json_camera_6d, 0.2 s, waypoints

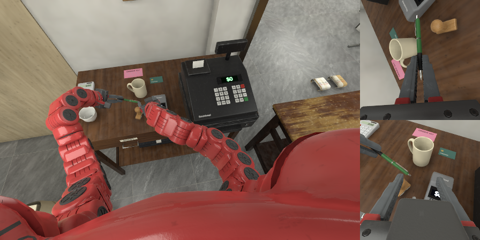R -166 -95 812, -36 -35 87, 89 -40 21, 62. L -307 -107 839, 38 -10 92, -23 95 20, 8. Camera 833, 0 -49 -87
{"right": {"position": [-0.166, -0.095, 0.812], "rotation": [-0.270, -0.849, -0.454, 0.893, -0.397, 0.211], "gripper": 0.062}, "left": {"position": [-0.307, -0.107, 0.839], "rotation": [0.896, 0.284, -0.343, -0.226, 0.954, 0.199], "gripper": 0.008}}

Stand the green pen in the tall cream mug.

{"right": {"position": [-0.166, -0.095, 0.812], "rotation": [-0.270, -0.849, -0.454, 0.893, -0.397, 0.211], "gripper": 0.062}, "left": {"position": [-0.303, -0.135, 0.836], "rotation": [0.855, 0.467, -0.224, -0.398, 0.869, 0.292], "gripper": 0.000}}
